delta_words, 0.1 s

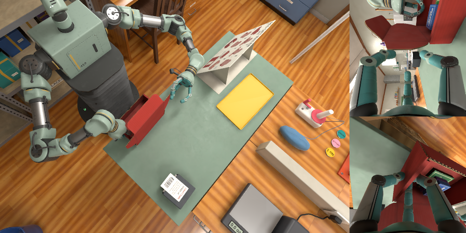R -157 1005 212, 24 97 1, 65 -16 75, 3, tips 0 -15 145, 5 4 145, -5 5 144. L 96 917 388, -49 7 -87, -41 86 29, 60, tips 0 38 147, 33 -19 147, -33 -19 146. Base. Camera 1919, 9 95 29, 100 -10 0

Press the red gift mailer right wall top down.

R up 1 away 1 tipaway 1 cw 2 open 24t500527484i470481471m528481474 L tipaway 0 open 1t500500500i500499500m500500500 B500500500
